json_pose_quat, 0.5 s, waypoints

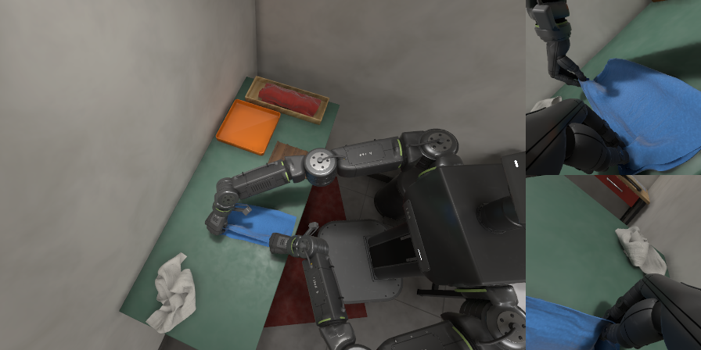R 672 -92 836, -5 -4 -100, 63 78 -6, 0, tips 13 33 105, 19 41 105, 7 41 107, -10 38 102, -23 40 92. L 473 -32 832, 0 0 -100, -93 37 0, 0, tips 15 -33 106, 17 -44 106, 7 -42 107, -11 -38 102, -23 -40 92. Base. Camera 533 107 1783, -2 -39 -92, -100 6 -1
{"right": {"position": [0.672, -0.092, 0.836], "rotation": [0.019, -0.334, -0.942, 0.025], "gripper": 0.000, "thumb": [0.013, 0.033, 0.105], "index": [0.019, 0.041, 0.105], "middle": [0.007, 0.041, 0.107], "ring": [-0.010, 0.038, 0.102], "little": [-0.023, 0.040, 0.092]}, "left": {"position": [0.473, -0.032, 0.832], "rotation": [0.003, 0.561, -0.828, 0.000], "gripper": 0.000, "thumb": [0.015, -0.033, 0.106], "index": [0.017, -0.044, 0.106], "middle": [0.007, -0.042, 0.107], "ring": [-0.011, -0.038, 0.102], "little": [-0.023, -0.040, 0.092]}, "base": [0.000, 0.000, 0.000]}

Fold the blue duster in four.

{"right": {"position": [0.684, -0.102, 0.834], "rotation": [-0.016, -0.445, -0.895, -0.005], "thumb": [0.015, 0.057, 0.095], "index": [0.016, 0.028, 0.099], "middle": [0.004, 0.033, 0.102]}, "left": {"position": [0.473, -0.033, 0.832], "thumb": [0.015, -0.059, 0.094], "index": [0.016, -0.030, 0.100], "middle": [0.004, -0.033, 0.101]}}
